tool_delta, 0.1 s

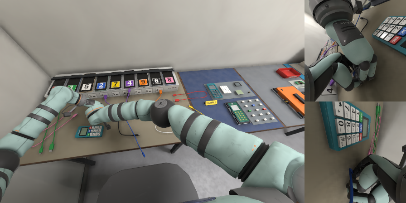R -300 564 315, 6 73 68, -97 20 -14, 0, tips 14 30 90, 16 43 91, 6 36 61. L -297 569 328, -1 99 11, -99 0 -14, 2, tips 15 -28 90, 15 -49 91, 5 -36 61. Base. Head -9 46. Camera 1329, 2 82 58, 100 -2 0

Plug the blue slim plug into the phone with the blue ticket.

R502500503500500500501t501502500i500499500m500500500 L500501501500500500498t500493497i501507497m500500497
